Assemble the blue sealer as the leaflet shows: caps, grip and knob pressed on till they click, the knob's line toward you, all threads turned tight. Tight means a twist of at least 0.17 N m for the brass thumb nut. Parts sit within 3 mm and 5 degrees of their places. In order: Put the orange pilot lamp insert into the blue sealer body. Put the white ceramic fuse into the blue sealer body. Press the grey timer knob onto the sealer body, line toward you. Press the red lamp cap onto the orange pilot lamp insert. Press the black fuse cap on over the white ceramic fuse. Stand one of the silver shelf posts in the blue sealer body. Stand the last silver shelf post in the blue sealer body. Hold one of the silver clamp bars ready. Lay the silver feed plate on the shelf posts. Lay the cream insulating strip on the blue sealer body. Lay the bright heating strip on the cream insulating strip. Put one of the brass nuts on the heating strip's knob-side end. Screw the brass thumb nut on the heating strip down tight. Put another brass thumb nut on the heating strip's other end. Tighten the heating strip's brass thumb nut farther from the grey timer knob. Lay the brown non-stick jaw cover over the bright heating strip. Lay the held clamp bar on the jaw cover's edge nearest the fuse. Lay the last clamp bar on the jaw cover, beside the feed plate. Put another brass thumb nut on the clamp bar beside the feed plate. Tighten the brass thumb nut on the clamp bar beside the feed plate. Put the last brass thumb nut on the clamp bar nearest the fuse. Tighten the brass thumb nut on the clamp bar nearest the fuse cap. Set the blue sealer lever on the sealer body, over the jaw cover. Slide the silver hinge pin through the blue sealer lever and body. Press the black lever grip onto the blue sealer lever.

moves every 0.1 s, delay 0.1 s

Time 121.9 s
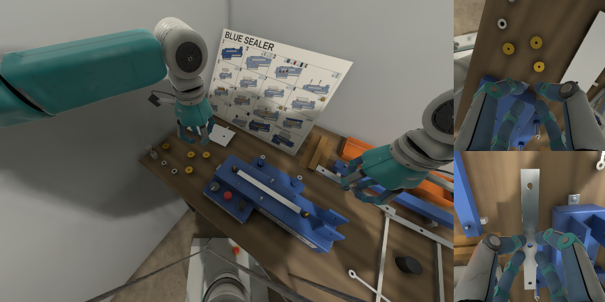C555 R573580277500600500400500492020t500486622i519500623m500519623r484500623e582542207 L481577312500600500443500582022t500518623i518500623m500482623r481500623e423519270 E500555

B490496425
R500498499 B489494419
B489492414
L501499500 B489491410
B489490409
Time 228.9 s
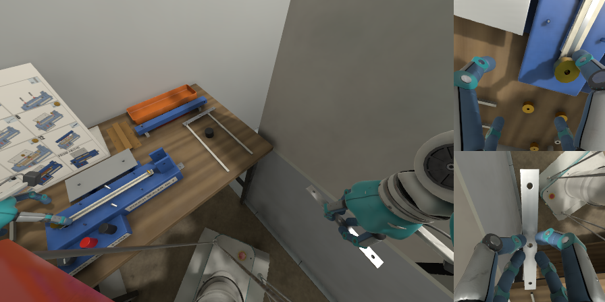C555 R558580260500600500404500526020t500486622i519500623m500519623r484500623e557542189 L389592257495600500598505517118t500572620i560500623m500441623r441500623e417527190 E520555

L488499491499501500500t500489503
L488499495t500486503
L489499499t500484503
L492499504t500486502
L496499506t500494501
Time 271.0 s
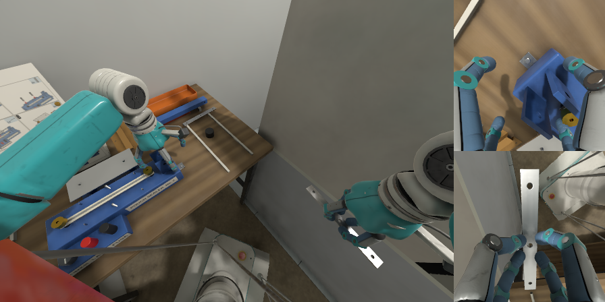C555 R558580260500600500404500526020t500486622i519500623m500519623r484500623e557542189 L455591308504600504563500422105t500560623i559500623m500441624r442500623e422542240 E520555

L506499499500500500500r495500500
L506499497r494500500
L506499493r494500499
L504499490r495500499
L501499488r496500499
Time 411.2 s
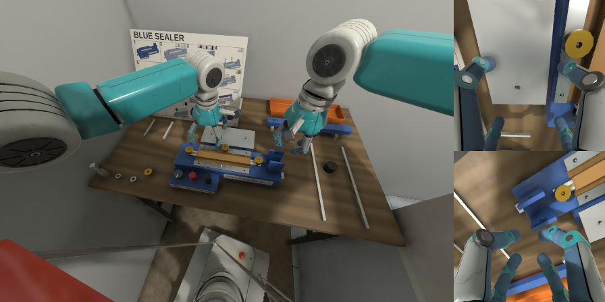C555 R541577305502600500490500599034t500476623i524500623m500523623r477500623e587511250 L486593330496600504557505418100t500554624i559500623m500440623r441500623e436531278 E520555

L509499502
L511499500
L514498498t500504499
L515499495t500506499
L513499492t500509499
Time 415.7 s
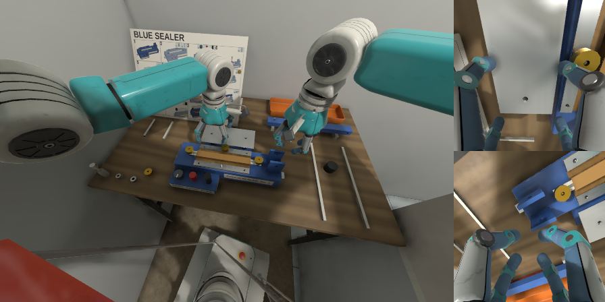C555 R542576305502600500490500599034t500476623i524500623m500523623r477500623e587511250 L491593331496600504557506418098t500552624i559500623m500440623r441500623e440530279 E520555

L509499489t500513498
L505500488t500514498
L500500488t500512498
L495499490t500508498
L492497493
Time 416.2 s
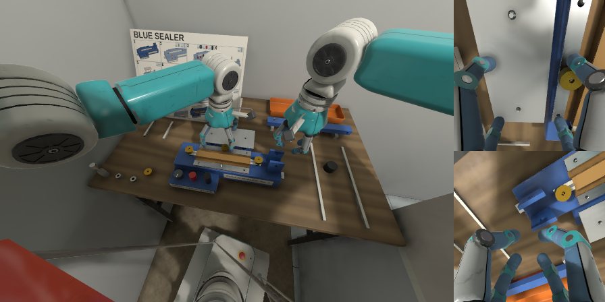C555 R542576305502600500490500599034t500476623i524500623m500523623r477500623e587511250 L494593327496600504558505419112t500566622i559500623m500440623r441500623e442531277 E520555

L491496495t500496501
L490496496t500493502
L488498498t500491502
L487498502t500491502e488500502
L485499506t500490502
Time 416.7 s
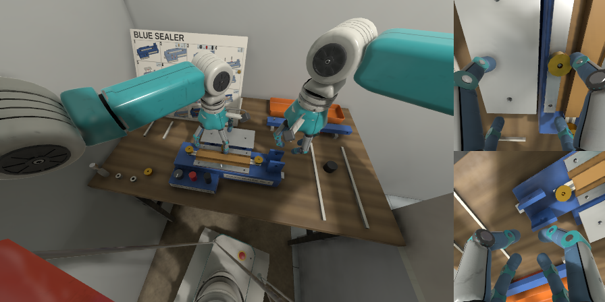C555 R541576305502600500490500599034t500476623i524500623m500523623r477500623e587511250 L490592325497600504557505418112t500566622i559500623m500440623r441500623e438532276 E520555

L488500510t500489502
L493501511t500489502
L500502508t500497500
L504501506t500503500
L507500504t500505499
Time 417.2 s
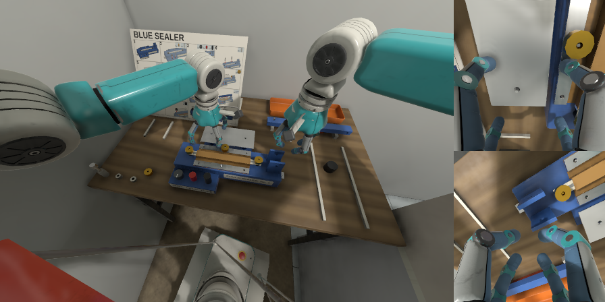C555 R541576305502600500490500599034t500476623i524500623m500523623r477500623e587511250 L486593330496600504557505418101t500555624i559500623m500440623r441500623e435531278 E520555

L510499502
L512499500
L515499497
L515499494t500506499
L513499491t500510499
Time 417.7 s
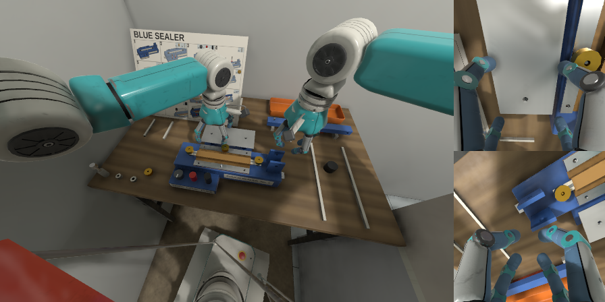C555 R542576305502600500490500599034t500476623i524500623m500523623r477500623e587511250 L491593331496600504557506418098t500552624i559500623m500440623r441500623e440530280 E520555

L509500489t500513498
L505500488t500514498
L499499489t500513498
L495498491t500509498
L492497493
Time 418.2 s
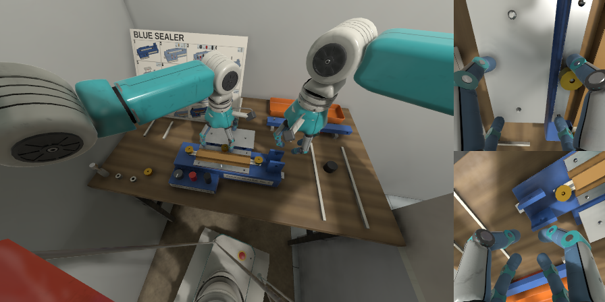C555 R541576305502600500490500599034t500476623i524500623m500523623r477500623e587511250 L494593328496600504558505419112t500565622i559500623m500440623r441500623e442530278 E520555

L492496494t500497501
L494496497t500493502
Lt500491502
Lt500491502
Lt500490501
L498499500t500490501
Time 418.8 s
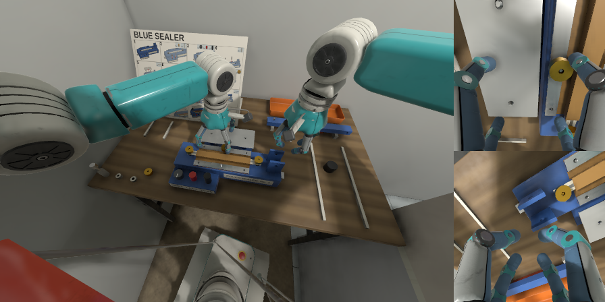C555 R541576305502600500490500599034t500476623i524500623m500523623r477500623e587511250 L492592326497600504557505418112t500565622i559500623m500440623r441500623e439532277 E520555

L494498500t500489501
L489498501501499500500t500489501
L486498504t500489501
L486498508t500488502
L487500511t500487502
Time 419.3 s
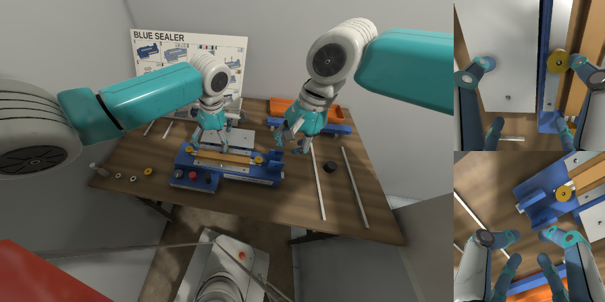C555 R541576305502600500490500599034t500476623i524500623m500523623r477500623e587511250 L489592326497600504558505419110t500564622i559500623m500440623r441500623e436533276 E520555

L492500513t500486502
L500500509t500496500
L504499506t500505500
L507498503t500508499
L509498502t500507499
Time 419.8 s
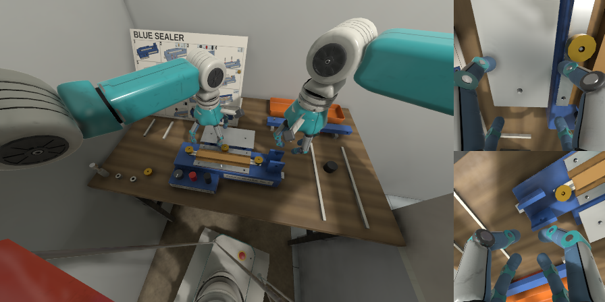C555 R541576305502600500490500599034t500476623i524500623m500523623r477500623e587511250 L487593330497600505558506419101t500555624i559500623m500440623r441500623e436531278 E520555

L512499500
L514499498
L514499494t500507499
L513499492t500510499
L509499490t500512499
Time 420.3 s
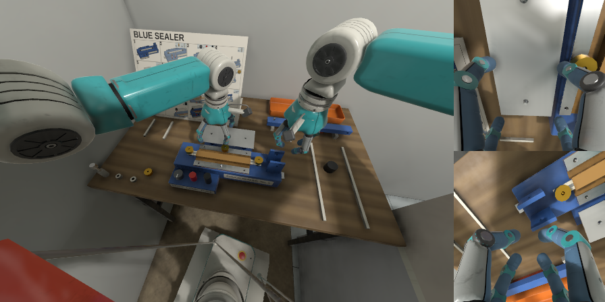C555 R542576305502600500490500599034t500476623i524500623m500523623r477500623e587511250 L492593331496600505558506419098t500552624i559500623m500440623r441500623e441530279 E520555

L505500488t500514498
L500500489500501500500t500511498
L496499491
L492498494t500499500
L491497495t500495501
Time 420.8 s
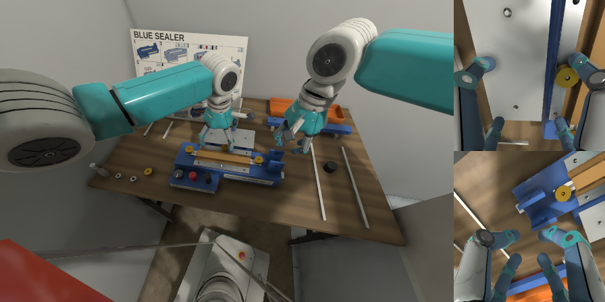C555 R542576305502600500490500599034t500476623i524500623m500523623r477500623e587511250 L493593327497600505558506419112t500566622i559500623m500440623r441500623e440531277 E520555

L490497496t500493501
L487498498t500492502
L486498503t500492502
L486499507t500491502
L488500510t500488502
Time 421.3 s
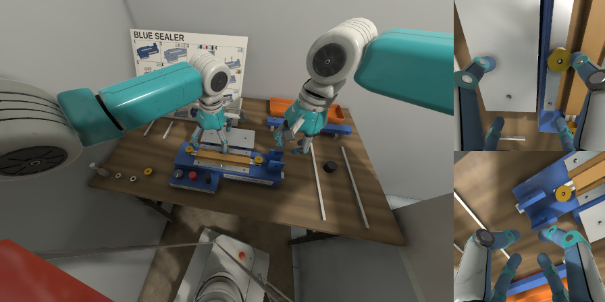C555 R541576305502600500490500599034t500476623i524500623m500523623r477500623e587511250 L488592326497600504557505418113t500567622i559500623m500440623r441500623e436533276 E520555

L492501512t500487502
L499501510t500490501
L504500506t500501500
L508499503t500505499
L510499502
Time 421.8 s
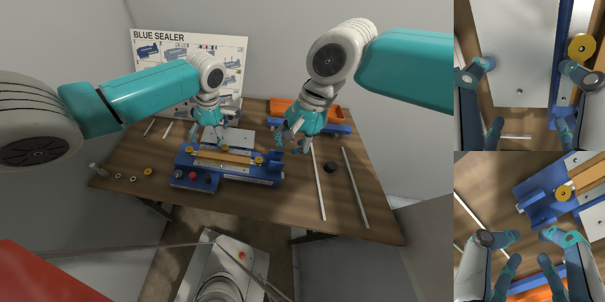C555 R541576305502600500490500599034t500476623i524500623m500523623r477500623e587511250 L487593330497600505558506418101t500555624i559500623m500440623r441500623e436531277 E520555

L511499500
L514498497t500505500
L515498494t500507499
L513499492t500510499e507498501
L509500490t500513498
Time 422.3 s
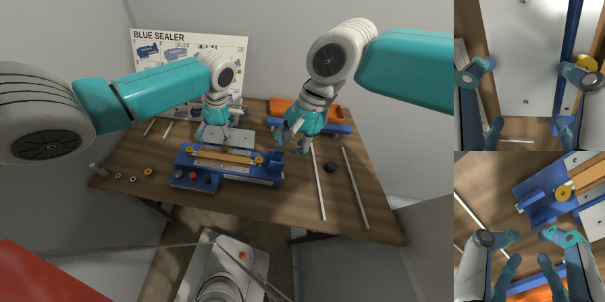C555 R542576305502600500490500599034t500476623i524500623m500523623r477500623e587511250 L493593331497600505558506419098t500552624i559500623m500440623r441500623e442530279 E520555

L505500488t500514498
L500500489t500512498
L496499491t500508498
L492497494t500500499
L491496495t500495501
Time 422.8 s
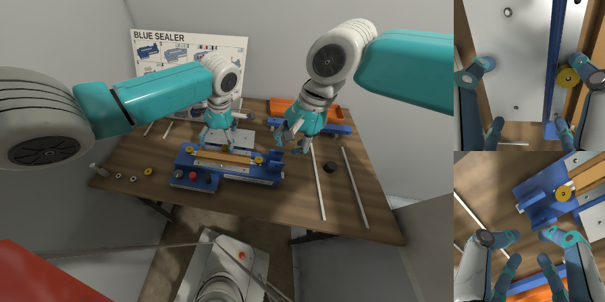C555 R542576305502600500490500599034t500476623i524500623m500523623r477500623e587511250 L493593327497600505558506419113t500567622i559500623m500440623r441500623e441531278 E520555

L490496496t500493502
L488498497t500492502
L486498502t500491502
L485499506t500490502
L487500510t500487502
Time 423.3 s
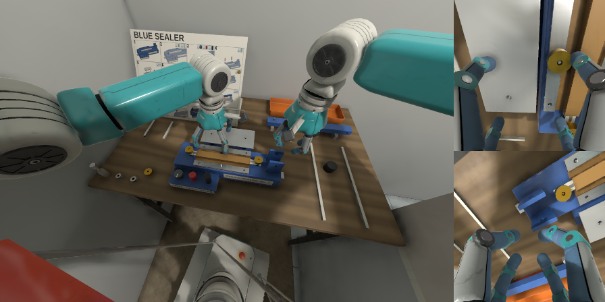C555 R541576305502600500490500599034t500476623i524500623m500523623r477500623e587511250 L488592326497600504558505418113t500566622i559500623m500440623r441500623e435533276 E520555

L492502512t500486502
L500501510
L504501506t500502500
L507500503t500506499
L509499502
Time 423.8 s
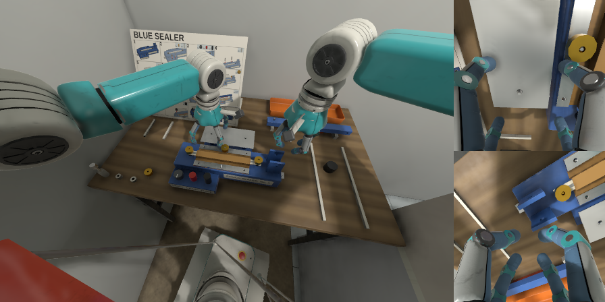C555 R541576305502600500490500599034t500476623i524500623m500523623r477500623e587511250 L487594331497600505558506419103t500556624i559500623m500440623r441500623e437531278 E520555

L512499500
L515499498t500505500
L516499495t500508499
L515499492t500511499
L511499490t500514498
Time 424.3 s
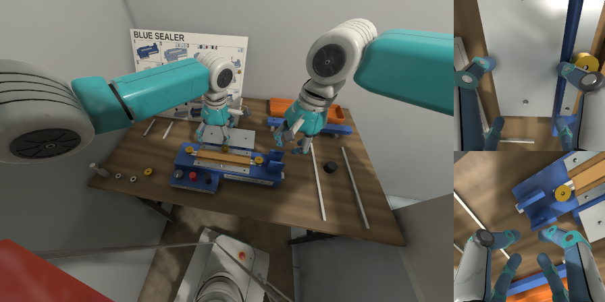C555 R542577305502600500490500599034t500476623i524500623m500523623r477500623e587511250 L492593331496600505558506419096t500550624i559500623m500440623r441500623e442530279 E520555

L508500488t500517498
L504500486t500519497
L500499485t500521496
L495498484t500524495
L492497483t500526494
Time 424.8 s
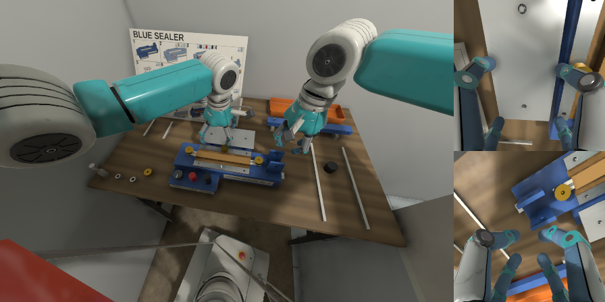C556 R541577305502600500490500599034t500476623i524500623m500523623r477500623e587510249 L493593329497600507560507420095t500549625i559500623m500440623r441500623e441531277 E520555

L488496482t500528493
L484497482t500529493
L481499484t500530492
L479501486t500530491
L479502488t500528491
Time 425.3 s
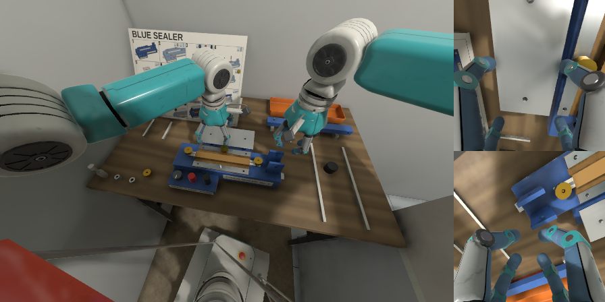C556 R541577304502600500490500599034t500476623i524500623m500523623r477500623e586510248 L489592330497600509563509423103t500557624i559500623m500440623r441500623e436532275 E520555

L483503490t500527491
L499503498t500525491
L509502504t500516493
L513500505t500506497
L516498504t500499500
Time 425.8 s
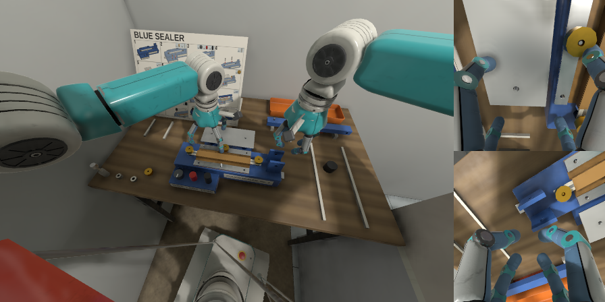C555 R542576305502600500490500599034t500476623i524500623m500523623r477500623e587511250 L486594330495600504556506418126t500581616i559500623m500440623r441500623e437531278 E520555

L519497503t500493503
L522497503t500490505
L522497504t500488505
L521497503t500486505
L509499499t500483505
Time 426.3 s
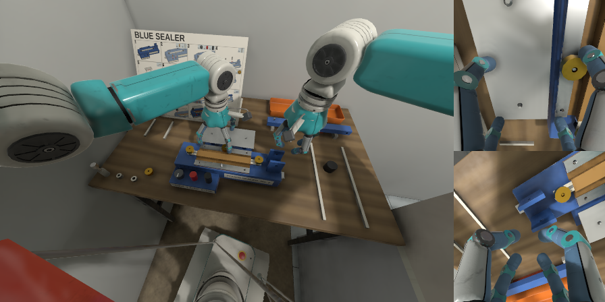C555 R541576305502600500490500599034t500476623i524500623m500523623r477500623e587511250 L493594330497600504555505417120t500574619i559500623m500440623r441500623e441530279 E520555

L503499494t500485504
L499498492t500489502
L495498493e492503498
L491497494
L488495495
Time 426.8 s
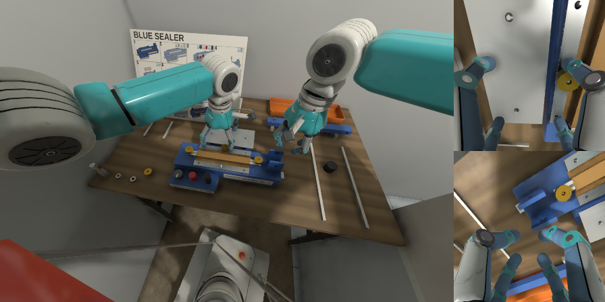C555 R541576305502600500490500599034t500476623i524500623m500523623r477500623e587511250 L494593327497600505558506419105t500559623i559500623m500440623r441500623e441531277 E520555

L489496496
Lt500492501
Lt500491501
Lt500490501
hold
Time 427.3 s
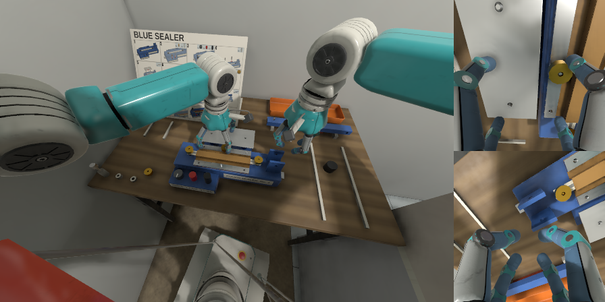C555 R541576305502600500490500599034t500476623i524500623m500523623r477500623e587511250 L492593325497600505558506419109t500563623i559500623m500440623r441500623e439532276 E520555

L492497501t500489501
L487497501
L484497504t500488501
L484498508t500487501
L485499511t500486501
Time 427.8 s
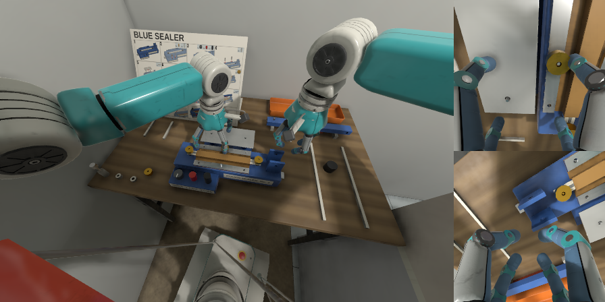C555 R541576305502600500490500599034t500476623i524500623m500523623r477500623e587511250 L488593326497600504558505419110t500564623i559500623m500440623r441500623e435533276 E520555

L490499514t500485501
L499500510t500497500
L504499506t500507500
L507498503t500509500
L509498501
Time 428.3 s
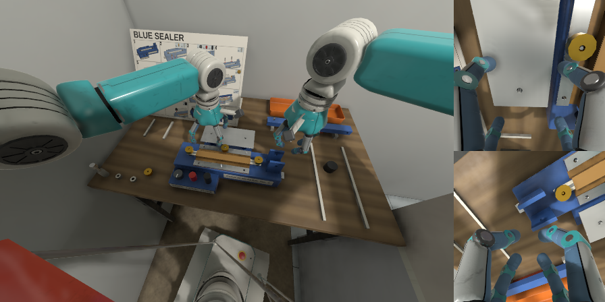C555 R541576305502600500490500599034t500476623i524500623m500523623r477500623e587511250 L487593330497600505558506419101t500555624i559500623m500440623r441500623e436531278 E520555

L511499500
L514499498t500504499
L515499495t500507499
L513499492
L510499490t500512498
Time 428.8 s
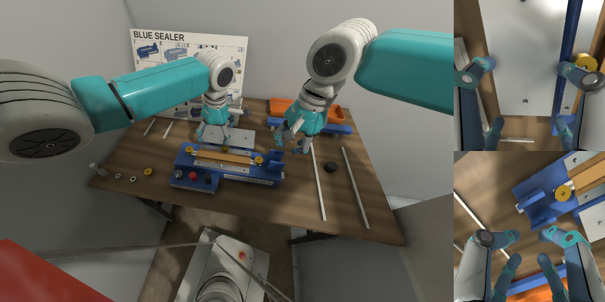C555 R542576305502600500490500599034t500476623i524500623m500523623r477500623e587511250 L492593331497600505558506419097t500551624i559500623m500440623r441500623e441530279 E520555

L506499488t500515498
L501500487t500516497
L497500487t500518497
L492499488t500516497
L488499488t500515497
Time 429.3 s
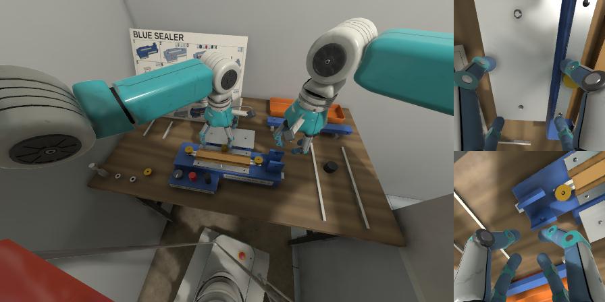C555 R541576305502600500490500599034t500476623i524500623m500523623r477500623e587511250 L494592328497600506559506420103t500557624i559500623m500440623r441500623e441531277 E520555

L484499488
L485497494t500504498
L487498501t500496501
L489499506t500491502
L491500508t500489503
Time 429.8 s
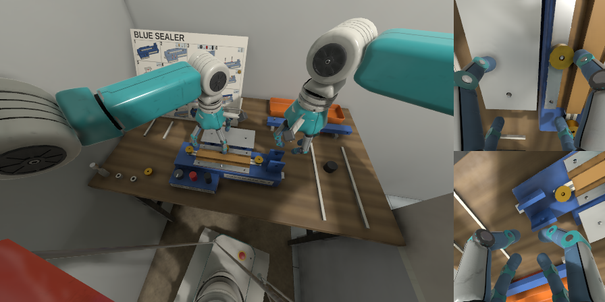C555 R542576305502600500490500599034t500476623i524500623m500523623r477500623e587511250 L488592326497600505558506419116t500570621i559500623m500440623r441500623e436533275 E520555

L493501510t500488503
L498500510t500487503
L504500507t500493501
L508499504t500500499
L510498501
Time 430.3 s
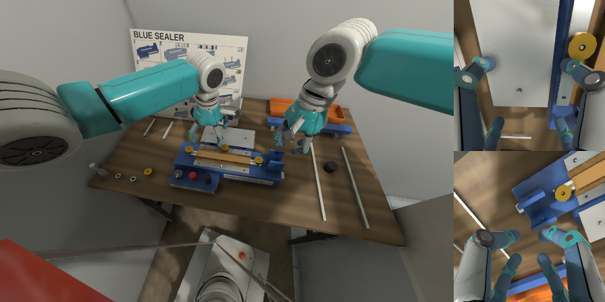C555 R541576305502600500490500599034t500476623i524500623m500523623r477500623e587511250 L487593331497600505558506418102t500556624i559500623m500440623r441500623e437531278 E520555

L511498499t500504500
L514499498t500506500
L514499495t500508500
L513499492t500510499
L511499489t500514498
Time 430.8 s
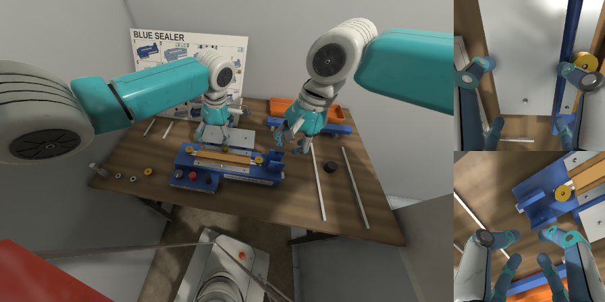C555 R542576305502600500490500599034t500476623i524500623m500523623r477500623e587511250 L493593331497600505558506419097t500551625i559500623m500440623r441500623e442530279 E520555

L506500488t500515498
L501500487t500517497
L498500486t500519496
L494499485t500522496
L491499483t500524495
